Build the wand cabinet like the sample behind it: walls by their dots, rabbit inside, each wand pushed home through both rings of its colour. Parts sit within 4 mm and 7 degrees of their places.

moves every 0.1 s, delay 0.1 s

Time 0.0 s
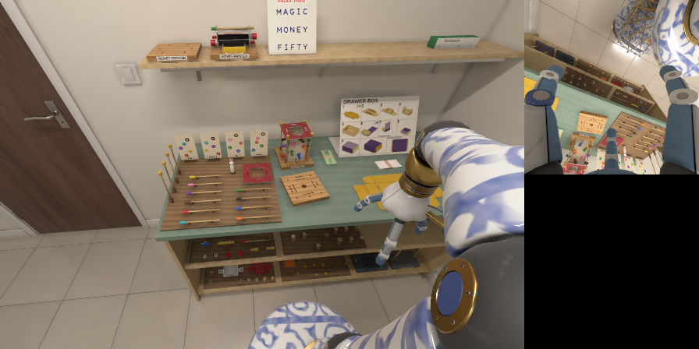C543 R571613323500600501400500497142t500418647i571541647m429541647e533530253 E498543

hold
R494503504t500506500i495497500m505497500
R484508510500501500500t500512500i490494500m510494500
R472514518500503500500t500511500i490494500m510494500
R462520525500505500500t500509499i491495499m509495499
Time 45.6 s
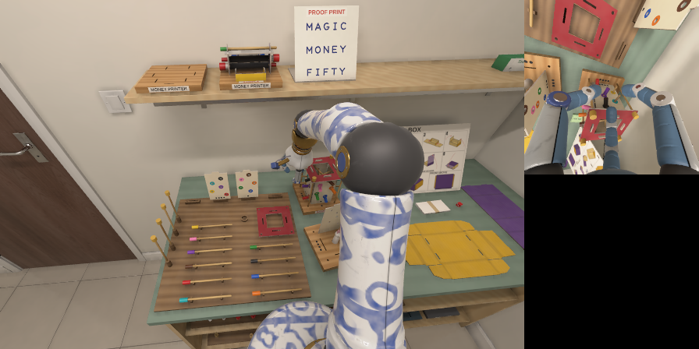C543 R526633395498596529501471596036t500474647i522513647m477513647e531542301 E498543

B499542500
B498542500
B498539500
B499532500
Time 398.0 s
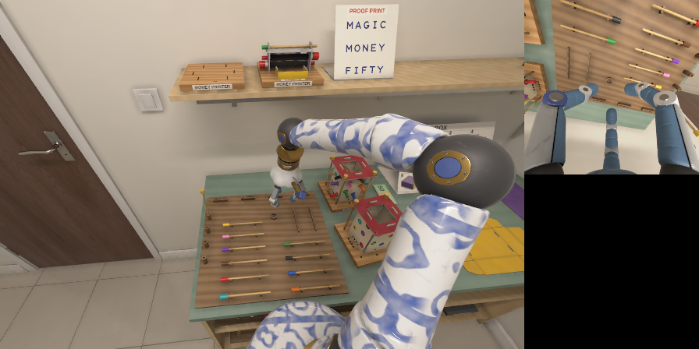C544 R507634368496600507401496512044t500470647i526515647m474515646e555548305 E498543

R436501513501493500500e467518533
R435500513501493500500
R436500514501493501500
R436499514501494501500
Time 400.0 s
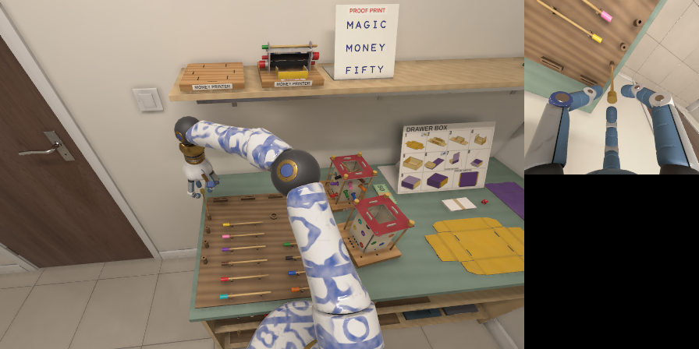C544 R445641381494600507401495489029t500478646i519511646m480512646e514573328 E498543

Ri497498501m502499501
Rt500505500i496498500m503498500
Rt500505500i496498500m504498500
Rt500505500i495497500m504498500
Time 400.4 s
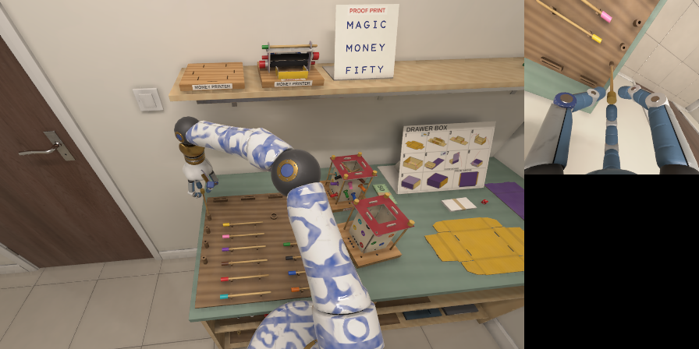C544 R445641381494600507401495489021t500483646i516509647m483510646e514573328 E498543

Rt500505500m504498500
Rt500505500i495497500m504498500
Rt500505500i495497500m504498500
Rt500502499i496498498m503498499
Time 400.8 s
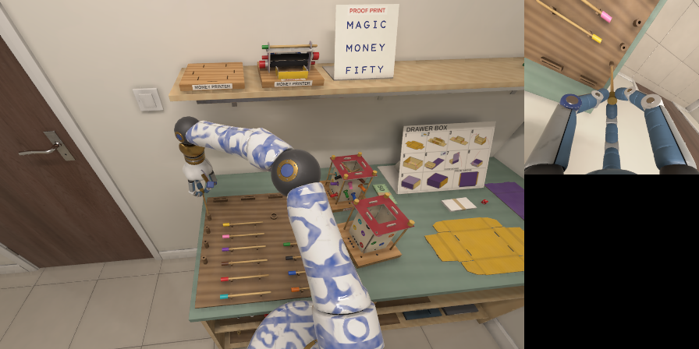C544 R445641381494600507401495489012t500488647i512507647m486508647e514573328 E498543

Rt500505496i491495494m508495495
Rt500509494i487492491m513492492
Rt500510495i486493492m514492492
Ri487494492
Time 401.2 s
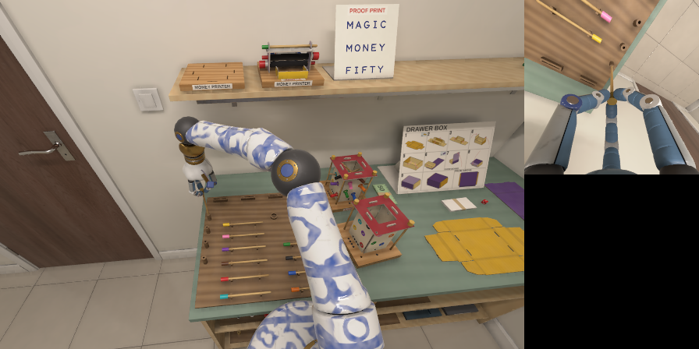C544 R445641381494600507401495489009t500489646i511506646m487507646e514573328 E498543

Rm513493493
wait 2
R500486500
R501473500
R507471498500501500500
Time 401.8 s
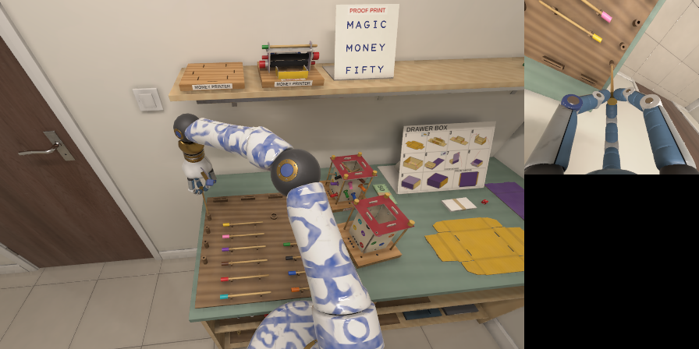C544 R445635381494600507401495489009t500489646i511506646m487507646e513571327 E498543

R515475496500502499500
R532479491500504500500
R548482487500505500500e547470486
R560483483500505500500
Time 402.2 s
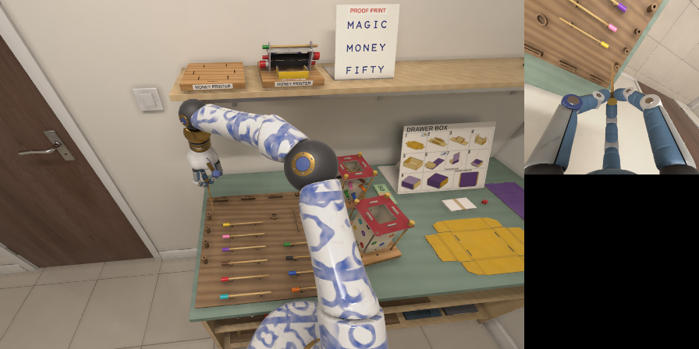C544 R458626377494599508400495494009t500489646i511506646m487507646e526561322 E498543

R563484483499505500500
R565484481499506499500
R565485482499506499500
R565486482499506499500e536477460
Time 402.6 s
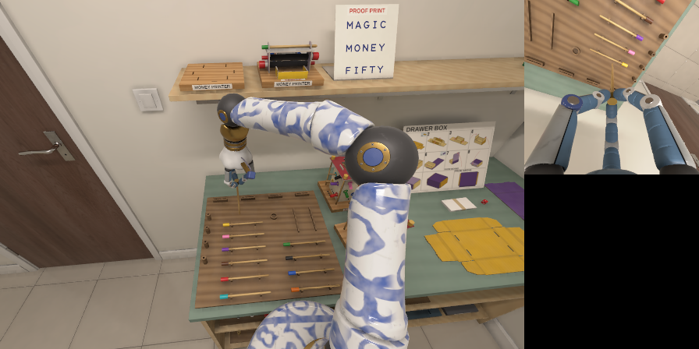C544 R485619370495599509400495502009t500489646i511506646m487507646e545547307 E498543

R564486482499507500500e531480458
R564485481498507500500e524481455
R564485481498507499500e517483454
R564485482499506499500i487495493m513493492e512486456
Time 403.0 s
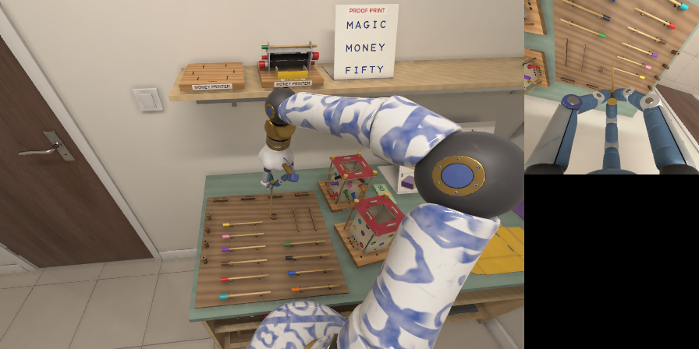C543 R512613362496600509401495512009t500489646i511506646m487507646e556539288 E498543

R565485482499506499500e508488457
R564485482499507500500e506492462
R563486482499507500500e508496466
R564485482499506499500e513499470
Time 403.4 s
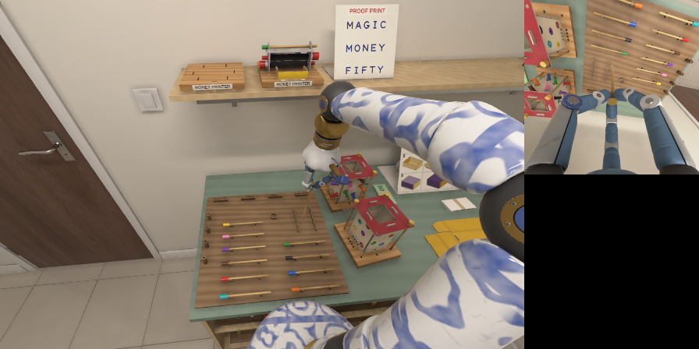C544 R539607355497600509403495522009t500489646i511506646m487507646e560535270 E498543

R565484482499506499500
R564483483500506500500
R564483483500506500500
R561484483500505499500
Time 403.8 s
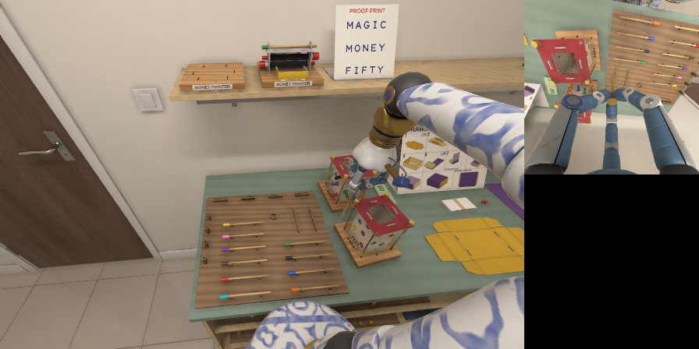C543 R567600348497600509405494530009t500489646i511506646m487508646e568537260 E498543

R555487485500505499500
R541494489499504499500
R526501494499503499500
R511503498
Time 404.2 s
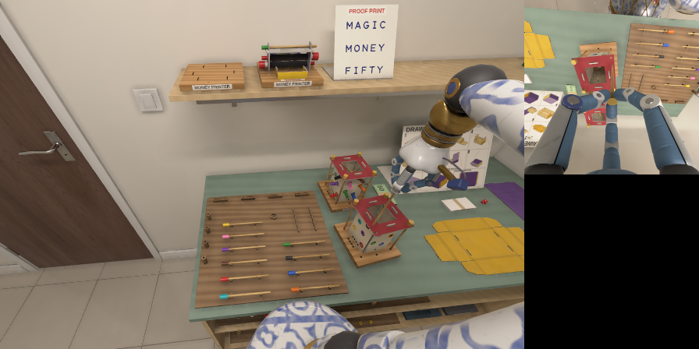C543 R584597343498600509407495536009t500489646i511506646m487508646e573539257 E498543

R504501499
hold
hold
R498501497
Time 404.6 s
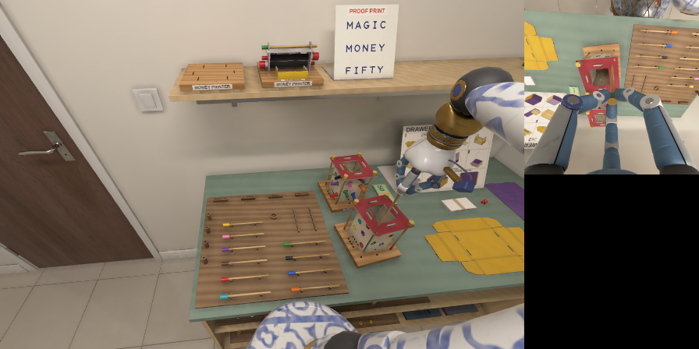C544 R585598343499600509407496536009t500489646i511506646m487508646e573539257 E498543

R497502493
R497503491
R498503493
R499501496
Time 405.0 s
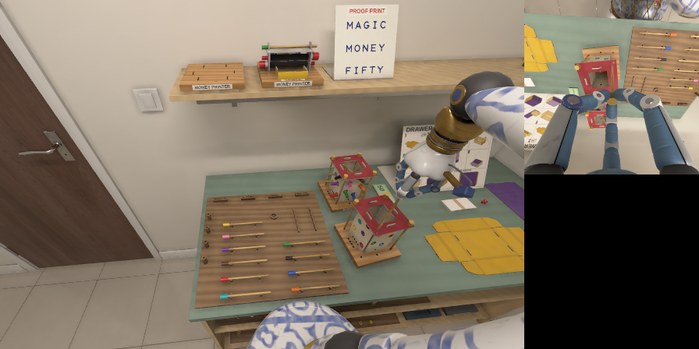C543 R584599340499600509407496536009t500489646i511506646m487508646e572539254 E498543

hold
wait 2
R499501500
R498502500
R499502500
